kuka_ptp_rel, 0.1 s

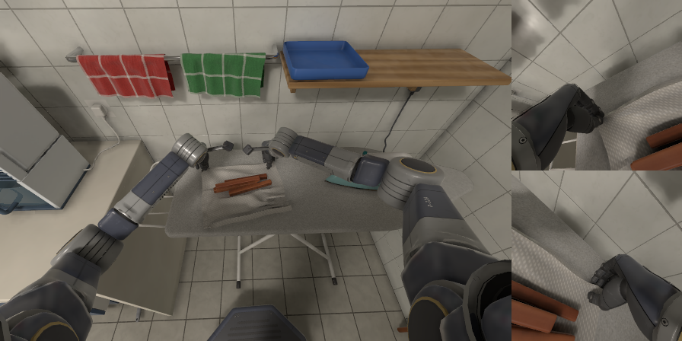R joints 22 70 -93 64 -135 52 -129, 645 -86 894, 0 0 -100, 99 11 0, 17, tips 15 29 124, 21 62 125, 4 61 125, -12 61 122, -28 62 109. L joints 27 50 -66 79 15 -75 51, 619 149 925, 5 1 -100, -98 -20 -5, 0, tips 13 -40 125, 21 -49 125, 3 -48 125, -13 -47 122, -28 -49 109. Torso joints 637. Base. Camera 110 -5 1494, 64 -4 -77, -7 -100 0

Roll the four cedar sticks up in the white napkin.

R: PTP_REL {A1 -0.02, A2 0.00, A3 0.01, A4 -0.06, A5 0.03, A6 -0.02, A7 -0.04}
R: GRIP(8.5)
R: SET_thumb({thumb_x 0.0, thumb_y 1.1, thumb_z 0.1})
R: SET_index({index_x 0.0, index_y -1.6, index_z 0.1})
R: SET_middle({middle_x 0.0, middle_y -1.5, middle_z 0.0})
R: SET_ring({ring_x 0.0, ring_y -1.6, ring_z 0.0})
R: SET_little({little_x 0.4, little_y -1.6, little_z 0.0})
L: PTP_REL {A1 -0.03, A2 0.01, A3 0.01, A4 -0.05, A5 0.01, A6 0.02, A7 -0.01}
